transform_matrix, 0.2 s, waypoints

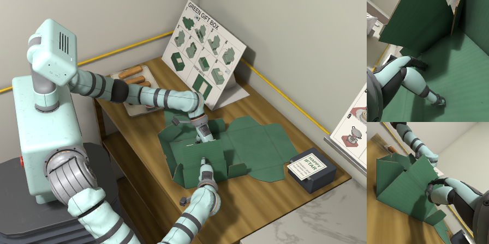R 479 -94 65, 30 51 -81, 30 76 58, 0, tips 27 66 79, 24 96 100, 4 33 53. L 528 48 13, 2 -4 -100, -29 95 -4, 81, tips 13 10 102, 18 -89 104, 3 -86 106. Base. Camera 66 -1131 1372, 22 69 -69, 95 -32 -2
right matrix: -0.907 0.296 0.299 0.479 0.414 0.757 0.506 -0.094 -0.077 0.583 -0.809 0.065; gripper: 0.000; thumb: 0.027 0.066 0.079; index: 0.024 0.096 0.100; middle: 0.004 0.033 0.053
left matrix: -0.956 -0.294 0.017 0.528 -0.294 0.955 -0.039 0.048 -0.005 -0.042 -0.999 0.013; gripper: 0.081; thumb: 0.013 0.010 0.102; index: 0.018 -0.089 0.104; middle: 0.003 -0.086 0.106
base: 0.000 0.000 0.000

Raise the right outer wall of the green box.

right matrix: -0.908 0.302 0.292 0.478 0.411 0.776 0.478 -0.139 -0.082 0.554 -0.829 0.079; index: 0.024 0.090 0.103
left matrix: -0.957 -0.289 -0.002 0.527 -0.289 0.957 -0.016 0.051 0.006 -0.014 -1.000 -0.003; gripper: 0.071; thumb: 0.012 0.005 0.103; middle: 0.005 -0.078 0.109
